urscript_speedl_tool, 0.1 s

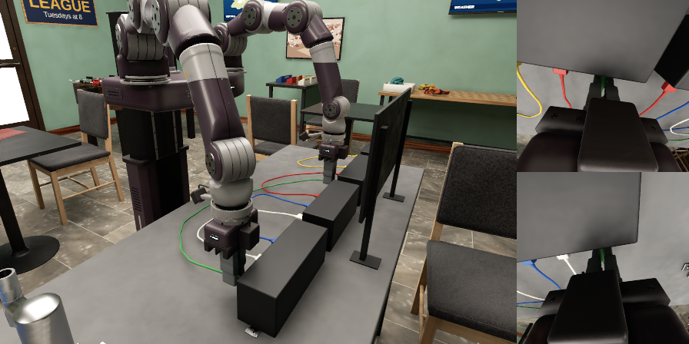R -41 391 459, 0 100 1, -52 1 -86, 11. L 227 393 905, 0 100 -1, -51 -1 -86, 11. Base. Camera 439, 0 38 93, 100 -1 0

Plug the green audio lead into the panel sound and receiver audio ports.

speedl(in_tool([0.023, 0.002, 0.001, 0.00, 0.00, 0.00]), a=5) # right
rq_move(255) # right
speedl(in_tool([0.023, 0.001, -0.001, 0.00, 0.00, 0.00]), a=5) # left
rq_move(255) # left
set_base([0.000, 0.000, 0.00])
